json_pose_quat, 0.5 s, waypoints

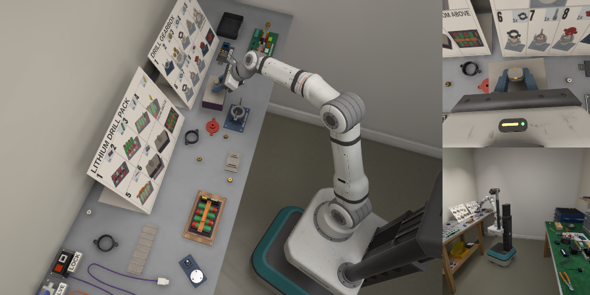R 724 -108 129, 57 24 -79, 40 -92 0, 31. Camera 248 608 1187, 25 -42 -88, -81 -58 5
{"arm": {"position": [0.724, -0.108, 0.129], "rotation": [0.065, -0.926, -0.192, -0.320], "gripper": 0.031}}

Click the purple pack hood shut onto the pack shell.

{"arm": {"position": [0.627, 0.048, 0.161], "rotation": [0.061, -0.929, -0.176, -0.321], "gripper": 0.012}}
